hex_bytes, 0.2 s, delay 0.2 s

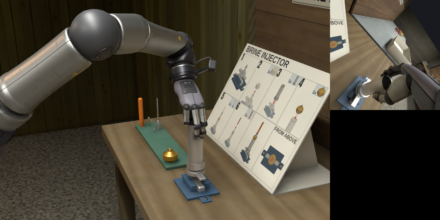R 55 392 954, 0 100 0, 21 0 -98, 35, tips 12 15 105, 20 63 105, 5 63 105, -8 36 47. Base. Camera 541, -1 34 94, 100 4 0

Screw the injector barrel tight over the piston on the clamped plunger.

7FC8077FC8067F925876D8008008008008008008008008008017FE826800800800
